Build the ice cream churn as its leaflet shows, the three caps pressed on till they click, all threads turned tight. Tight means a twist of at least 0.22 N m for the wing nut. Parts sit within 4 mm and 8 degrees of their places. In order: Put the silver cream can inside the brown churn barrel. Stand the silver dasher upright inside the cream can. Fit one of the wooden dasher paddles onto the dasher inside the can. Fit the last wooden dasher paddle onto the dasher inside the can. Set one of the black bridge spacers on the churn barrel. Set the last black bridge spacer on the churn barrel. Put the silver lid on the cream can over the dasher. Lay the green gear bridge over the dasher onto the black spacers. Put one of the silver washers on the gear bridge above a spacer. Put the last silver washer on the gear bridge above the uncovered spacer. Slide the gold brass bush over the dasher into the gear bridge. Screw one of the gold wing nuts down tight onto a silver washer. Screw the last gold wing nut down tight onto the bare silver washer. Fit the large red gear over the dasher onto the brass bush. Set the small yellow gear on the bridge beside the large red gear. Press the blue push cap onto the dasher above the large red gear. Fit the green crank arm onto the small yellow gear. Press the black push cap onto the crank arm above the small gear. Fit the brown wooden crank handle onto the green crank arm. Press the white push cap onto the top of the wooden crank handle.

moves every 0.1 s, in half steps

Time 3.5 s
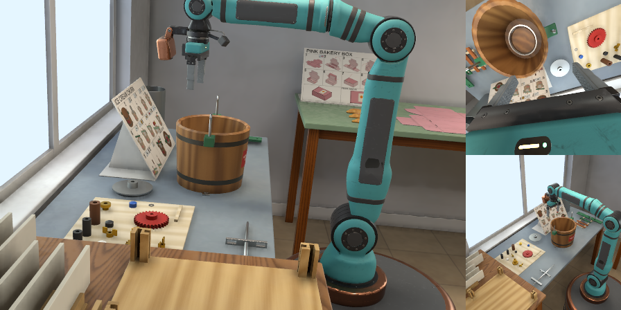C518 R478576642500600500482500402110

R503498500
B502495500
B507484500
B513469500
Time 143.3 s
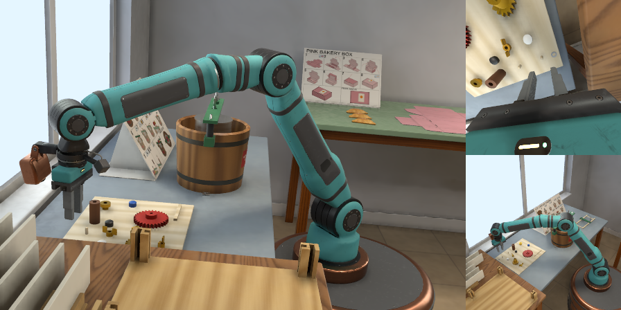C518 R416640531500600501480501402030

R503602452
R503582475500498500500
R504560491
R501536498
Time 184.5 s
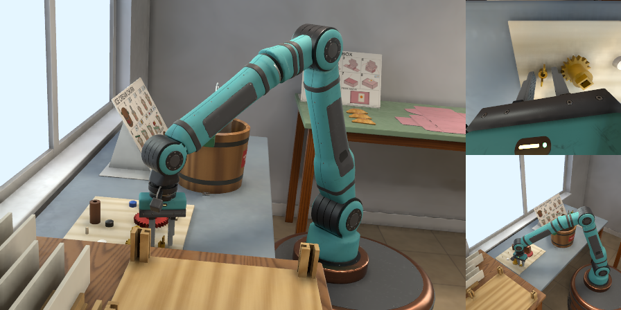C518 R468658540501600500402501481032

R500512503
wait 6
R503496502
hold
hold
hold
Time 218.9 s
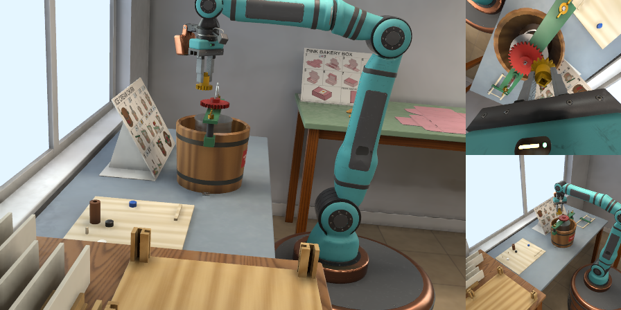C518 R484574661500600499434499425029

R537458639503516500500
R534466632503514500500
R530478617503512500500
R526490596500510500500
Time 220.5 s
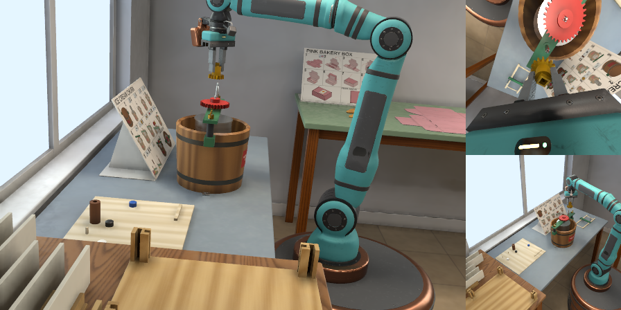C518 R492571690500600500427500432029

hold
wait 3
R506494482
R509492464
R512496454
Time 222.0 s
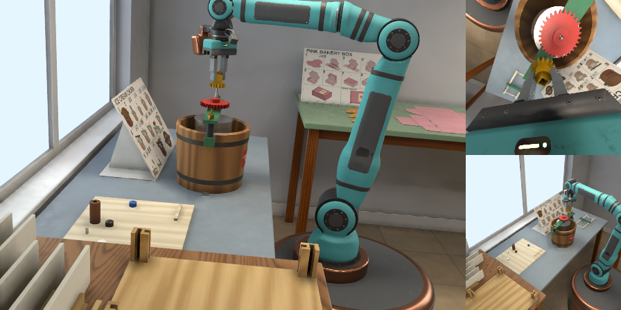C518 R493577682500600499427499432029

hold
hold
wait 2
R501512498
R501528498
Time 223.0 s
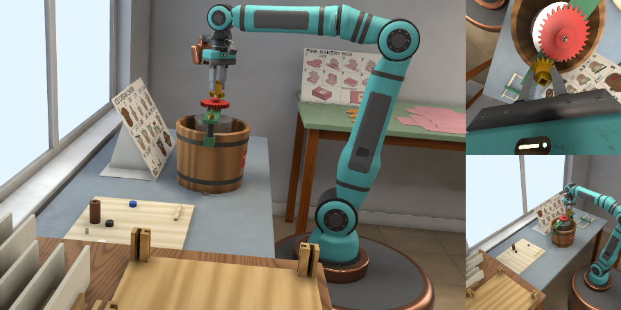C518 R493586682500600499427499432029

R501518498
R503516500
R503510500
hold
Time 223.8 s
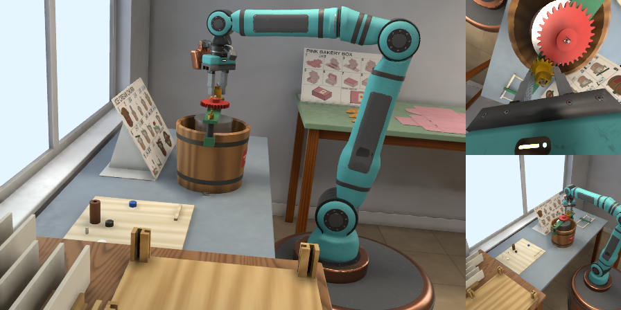C518 R493589682500600499427499432040

hold
R502496501
R502482501
R503464500
R501438498500498500500
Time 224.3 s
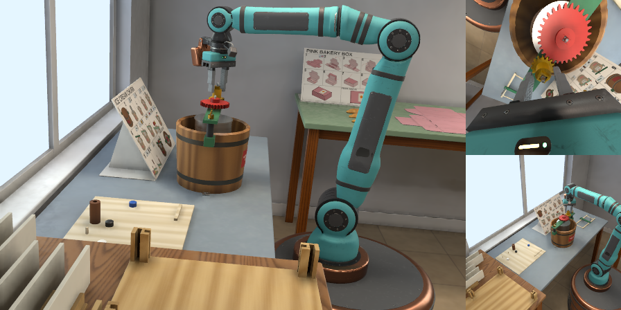C518 R493585682500600499427499432040

R499422494
R488428479500496500500
R474450458500492500500
R455488429500488500500
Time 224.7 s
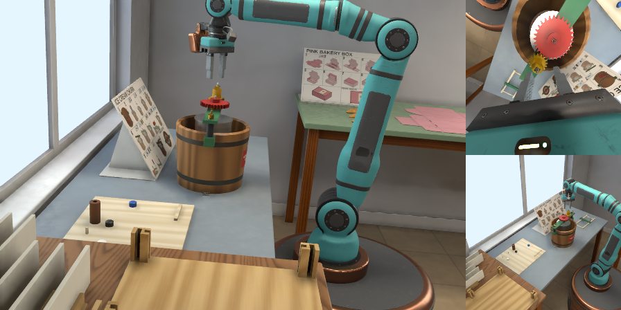C518 R490574677500600500429500429040

R442520407500484500500
R434546394500480500500
R430560389500476500500
R429572390500474500500
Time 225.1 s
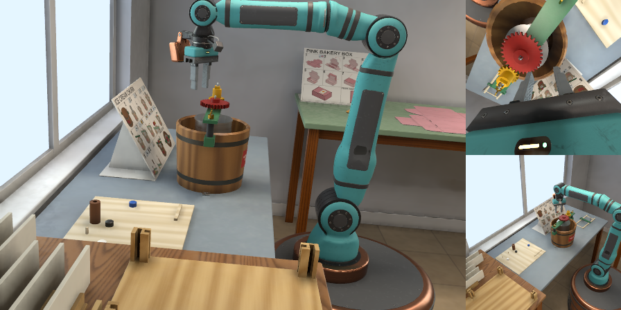C518 R478583659500600501439501421040

R432578393499472502500
R434584394499470502500
R436588398497470500500
R435592400497468500500
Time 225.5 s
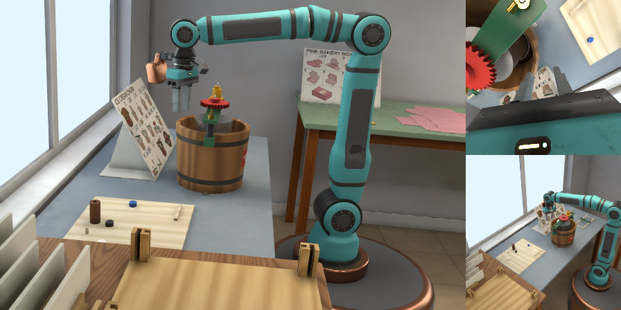C518 R466598640500600500454501411040

R437594401499468502500
R438596402499468502500
R440598406499468502500
R441602409499470502500
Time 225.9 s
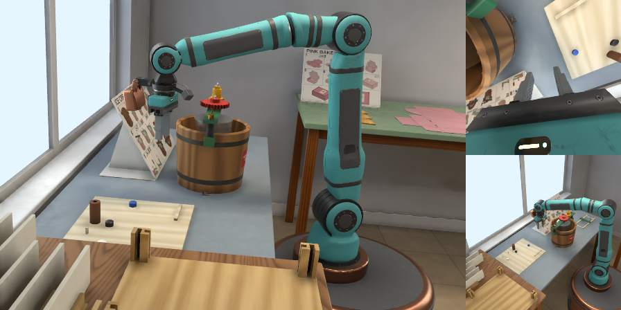C518 R455615623500600501473501404040

R444604411499470502500
R446608415497472500500
R448612419498474499500
R452616427500478500500
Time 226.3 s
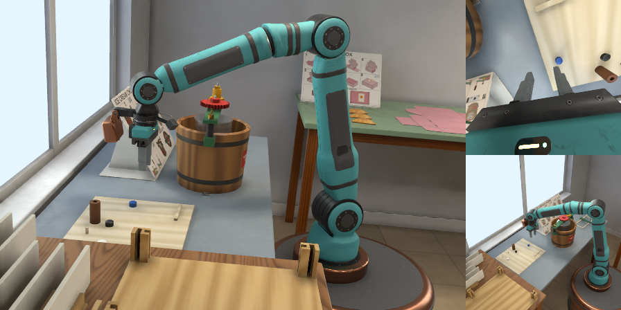C518 R445635607501600501490501401040

R460616436499482502500
R473604455499486502500
R485588474499490502500
R493564490
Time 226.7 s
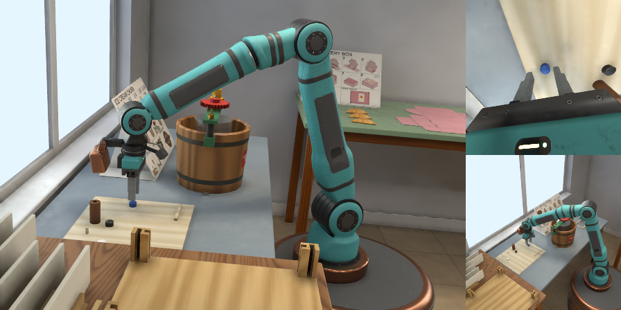C518 R440653599500600501498501400040

R498544499
R502522501
R502508501
hold
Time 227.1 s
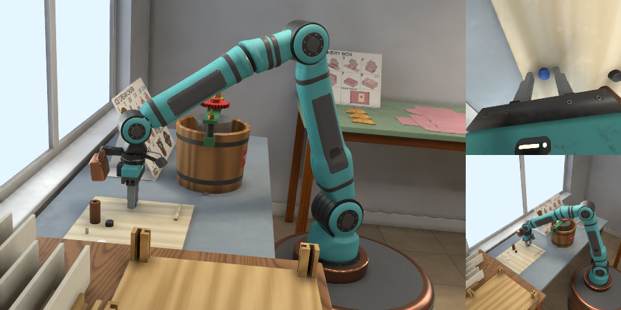C518 R440658599500600500498500400040

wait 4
R502496504
hold
hold
hold
R502498501500500500460
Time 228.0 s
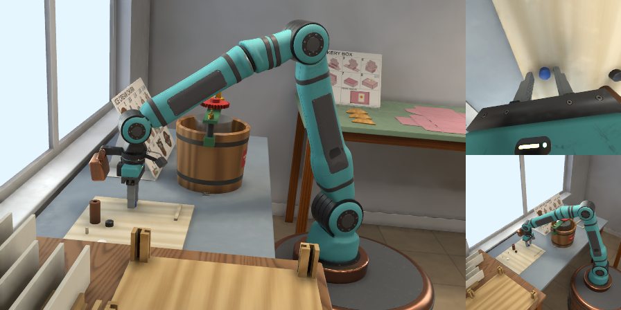C518 R440658599500600500498500400040

hold
hold
hold
R502494501
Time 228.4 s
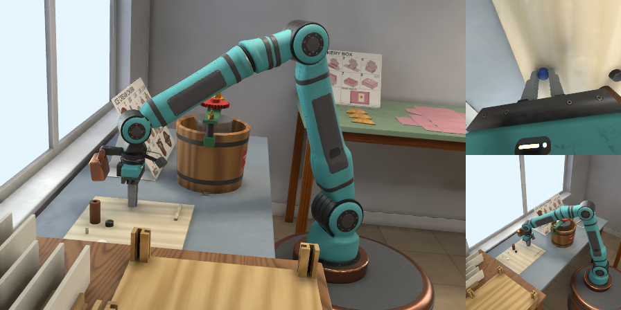C518 R439658599500600501498501400021

R502480501
R502458501
R505426506500502500500
R512398514500504500500
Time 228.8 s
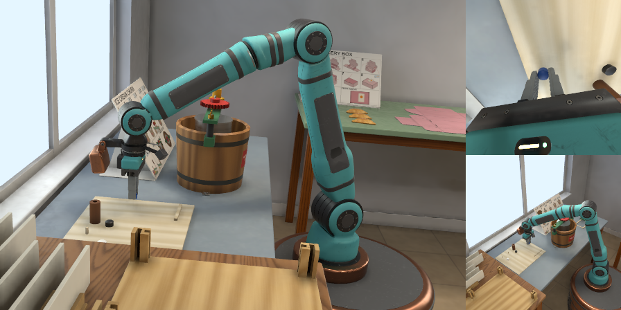C518 R440650600500600501498501400021

R523374529500508500500
R535364543500510500500
R546366559500510500500
R553372569500512500500
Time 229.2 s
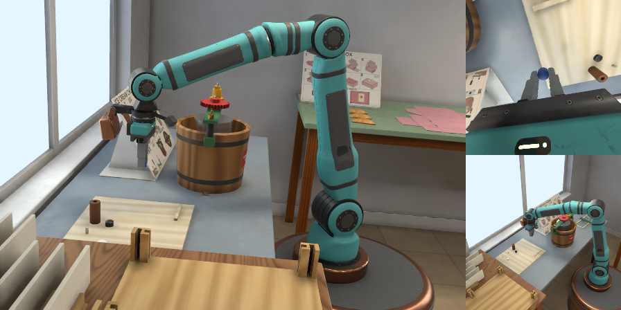C518 R446626608500600500492500400021

R561382580500514500500
R567388587500514500500
R573396594501514498500
R576402596501514498500
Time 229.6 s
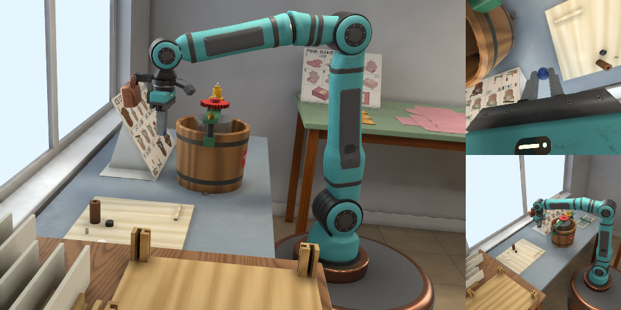C518 R458607623500600500483500401021

R578410600501514498500
R580416604500514500500
R582422608500514500500
R584426609501514498500
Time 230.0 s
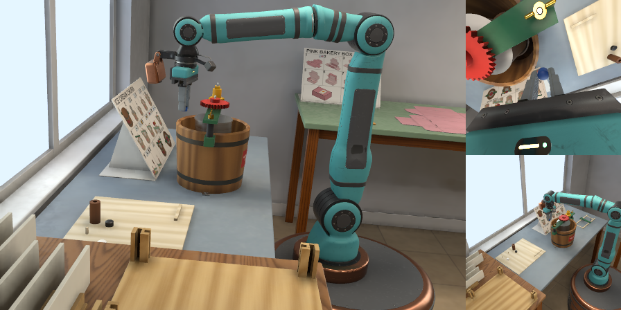C518 R471592642500600499474499403021

R584432609503512500500
R580438607503510500500
R573450594
R561464580501506498500
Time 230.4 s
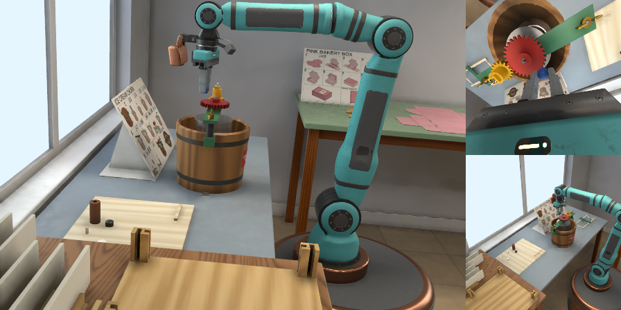C518 R485582660500600500469500405021

R542484554
R525500533
R514506515
hold
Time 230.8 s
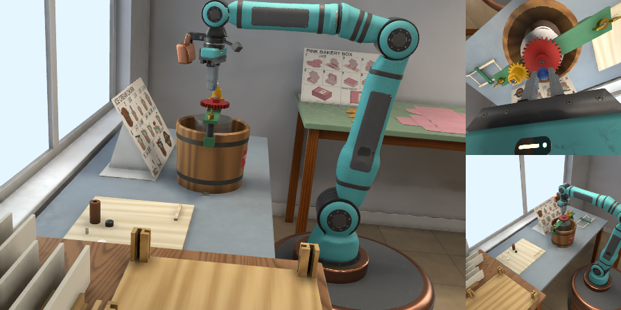C518 R490582666501600500467500405021

hold
hold
R500498500
hold
hold
R501498498
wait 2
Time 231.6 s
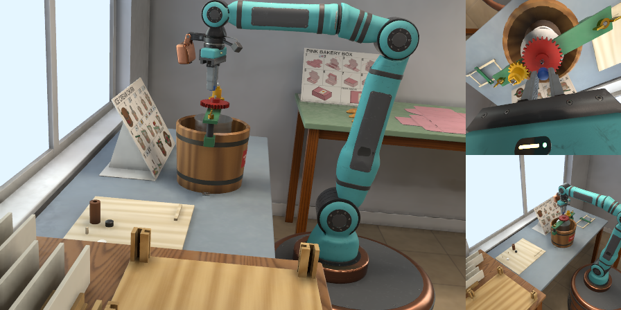C518 R489582666501600500468500405021

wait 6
R503498500
hold
hold
R514504495
R524510491
R524516491502500501500
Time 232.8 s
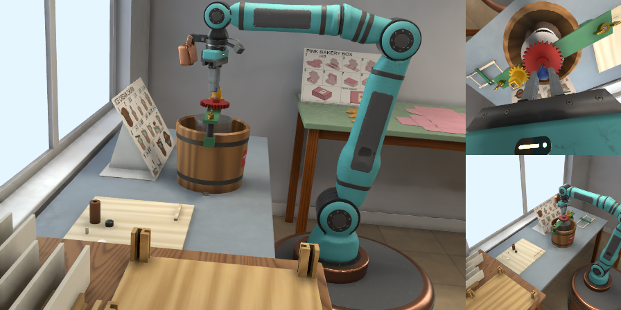C518 R492583665501600500468500405021

R515520496
R506520499
R502520501
R503518500
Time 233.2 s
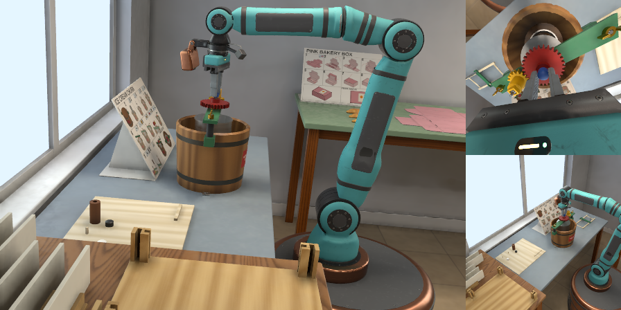C518 R493587664500600501468501405021

R503518500
R503516500
R503518500
hold
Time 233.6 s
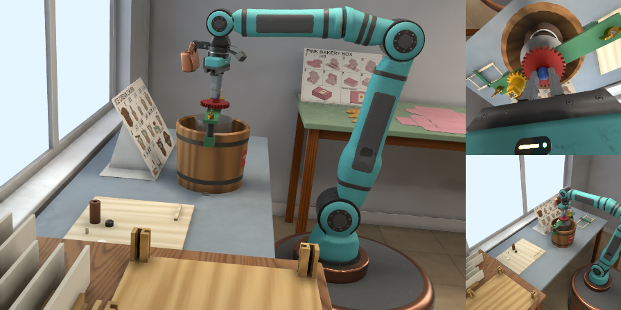C518 R493588665500600501468501405021

hold
R503512500
R503506500
R503500500
R503496500
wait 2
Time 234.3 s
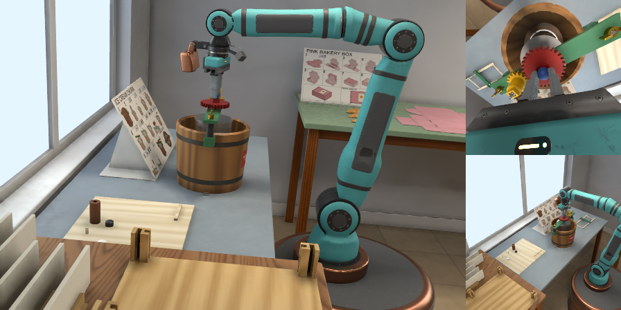C518 R493588665500600501468501405021

hold
R503496500500500500523
hold
hold
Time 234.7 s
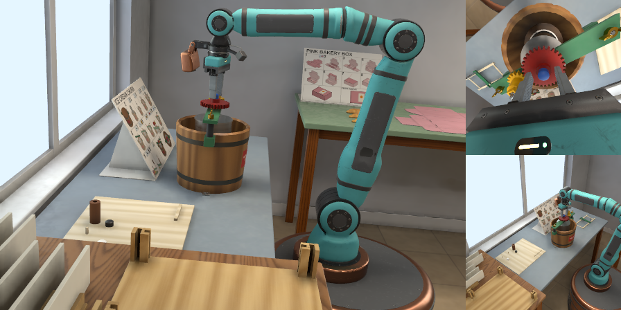C518 R493588664500600501468501405044

hold
R500488500
R500472500
R501450508
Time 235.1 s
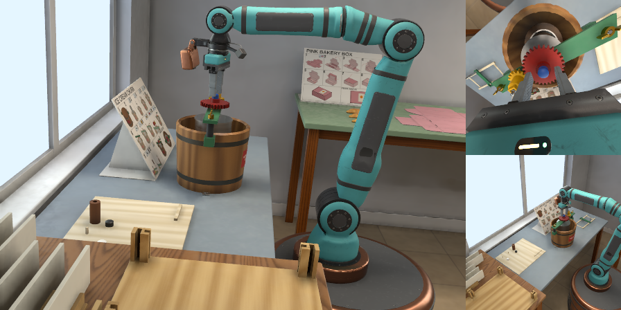C518 R493585665500600501468501405044

R502428521500498500500
R501426553
R499442589500496500500
R497470622500496500500
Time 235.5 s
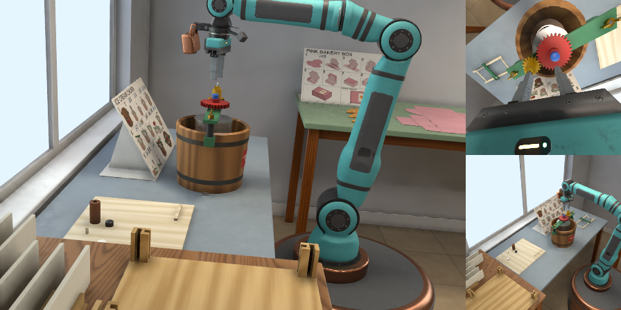C518 R492573675500600500469500405044

R497498639500494500500
R496522646500494500500
R498540648501492498500
R496552646501492498500
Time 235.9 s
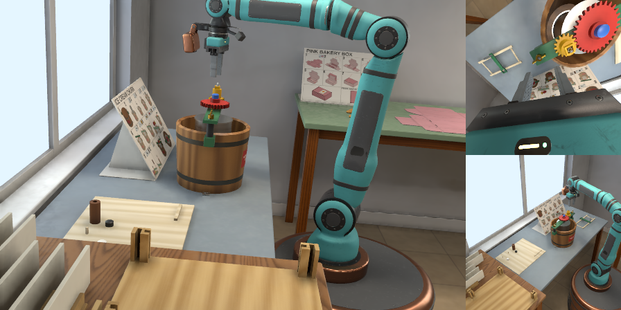C518 R491577701500600500473500404044

R497560642503492500500
R497568639502492501500
R497574635502492501500
R497580632502490501500
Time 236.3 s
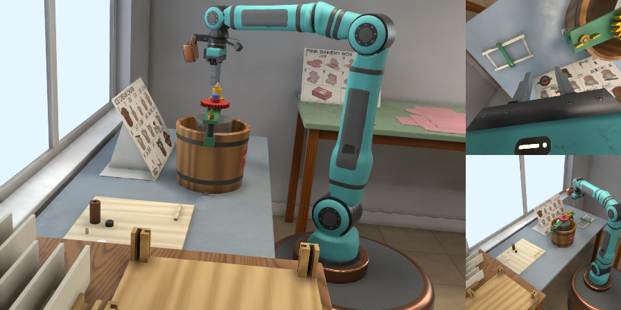C518 R490590726500600499478499403044

R498586628503490500500
R498592623503492500500
R496598619501492498500
R496604614500492500500
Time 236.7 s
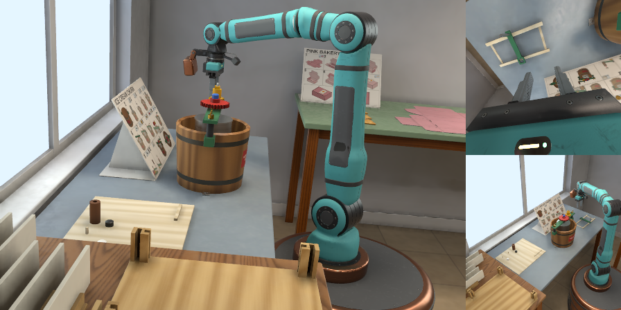C518 R489606748500600500483500401044

R498610608502492501500
R497616598502492501500
R499622589502492501500
R497628578
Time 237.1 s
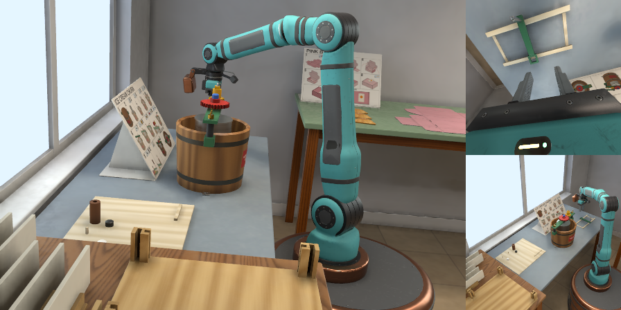C518 R489627766500600499488499401044

R499634562503494500500
R499628542
R500616520
R500592507500498500500
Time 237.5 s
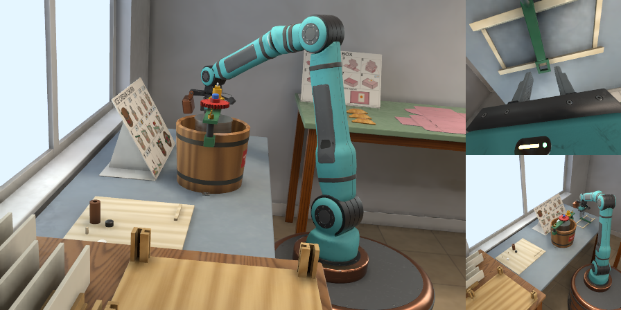C518 R488650773500600500490500400044

R502566501
R501540498
hold
hold
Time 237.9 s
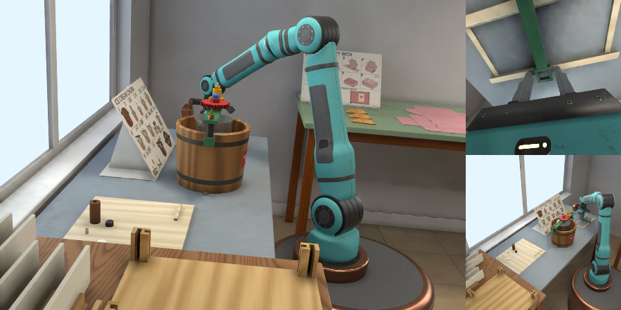C518 R488658773500600500491500400044

hold
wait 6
R500496497502500501460
R500496497502500501460
R501496498500500500460
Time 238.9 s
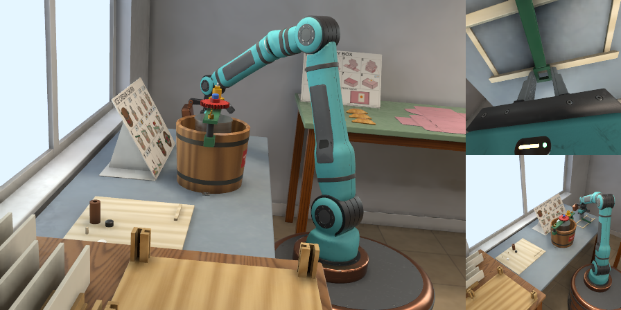C518 R488657773500600500491500400030

hold
R501488498
R502470497
R502440491500492500500
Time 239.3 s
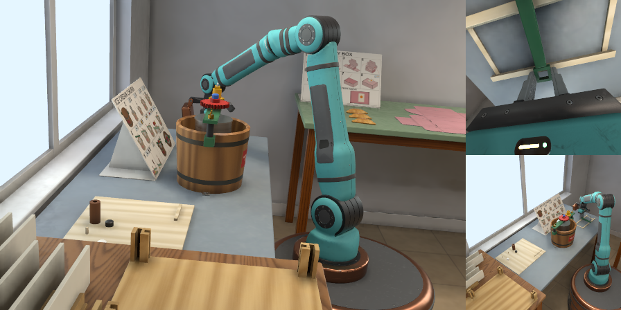C518 R488655773500600500491500400030

R501408486500484500500
R501382471500472500500
R500366453500464500500
R500362433500454500500
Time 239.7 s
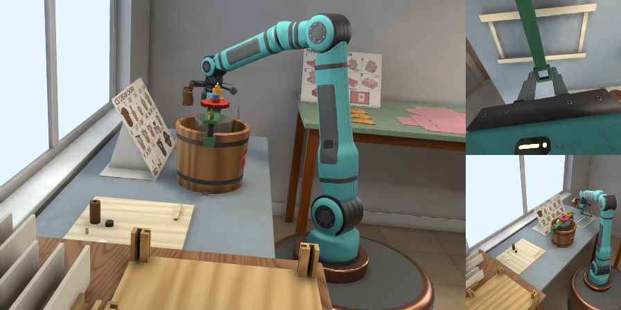C518 R488634767500600500509500400030

R499366417501448498500
R500374406501444498500
R501380398500440500500
R502388390498438499500
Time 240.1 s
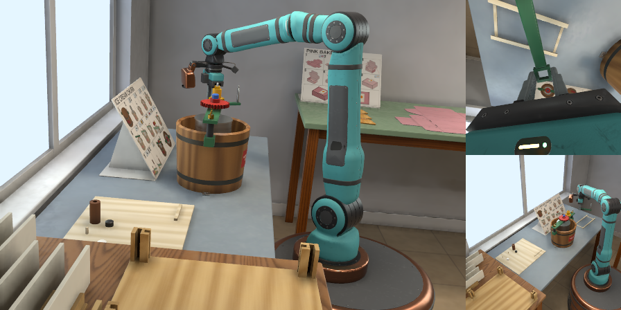C518 R488612751500600501543501410030

R500394383498436499500
R499400377498434499500
R500404373498434499500
R499410370498434499500
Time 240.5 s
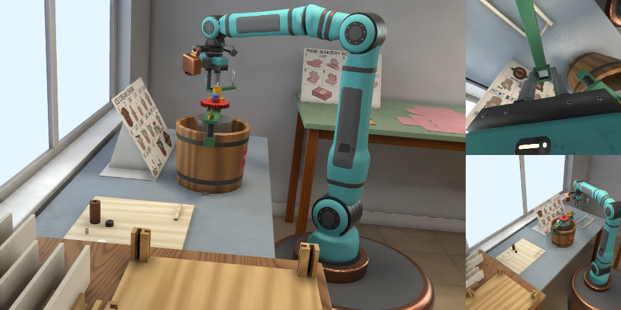C518 R488595729500600501576500434030

R499414367500436500500
R498420364500438500500
R499424360500440500500
R500432358498446499500
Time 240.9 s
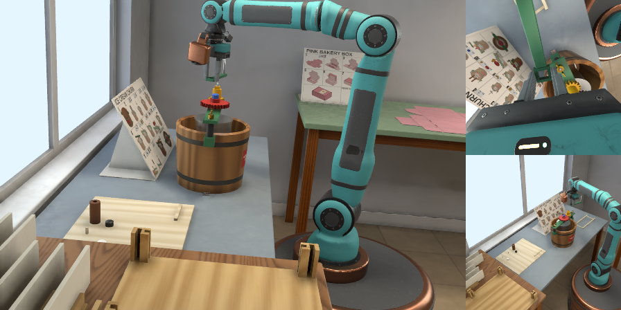C518 R487581705500600501595500468030

R500440358498450499500
R500454368498458499500
R498472384498468499500
R498494412498478499500
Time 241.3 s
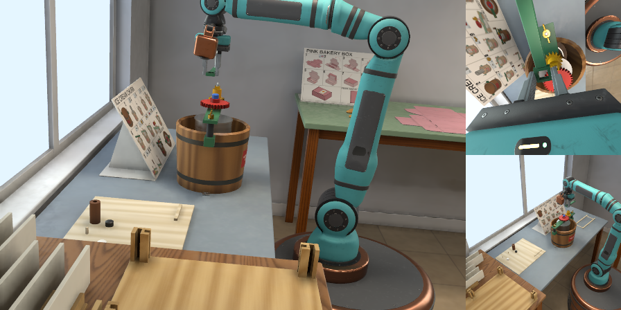C518 R487573683500600501600500492030

R498512446500488500500
R499520474500494500500
hold
hold
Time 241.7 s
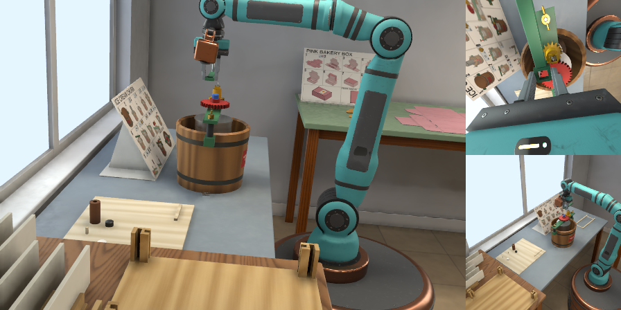C518 R487576678501600500600499496030

hold
R503498500
hold
hold
hold
R502498501
hold
hold
R503498500
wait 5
R514496505
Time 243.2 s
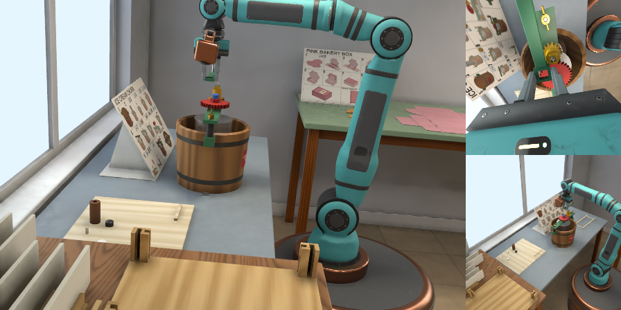C518 R487577678501600500600499496030

R526496512
R534496518
R534500518500502503500
R526504512
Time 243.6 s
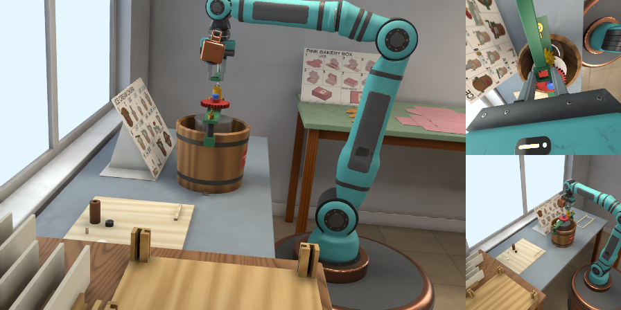C518 R492577681500600500600500495030

R517508507
R508516503
R504522501
R503524500
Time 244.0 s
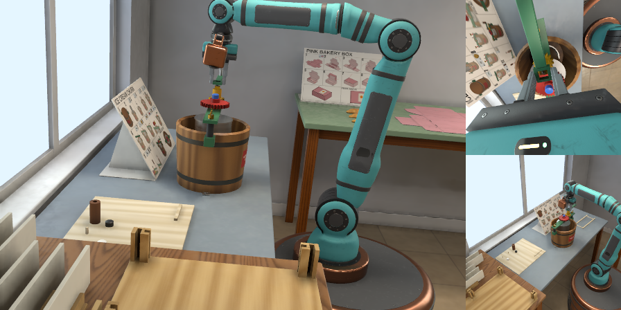C518 R494580681500600500600500495030

R503520500
R503516500
R501514498
hold
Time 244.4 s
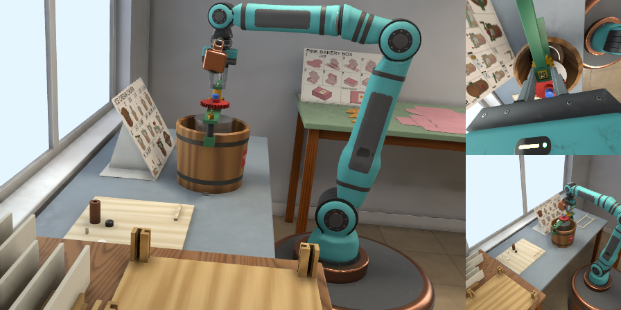C518 R494584681500600500600500495030

R500502500
hold
R502500501500500500500
hold
hold
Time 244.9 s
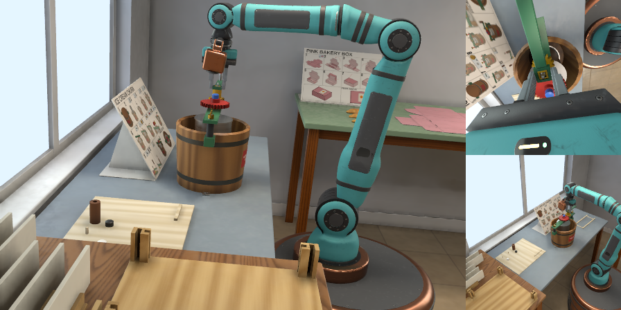C518 R494584681500600500600500495030

R502498501492500501500
R502496501482500501500
R502496501474500501500
R502496501474500501500
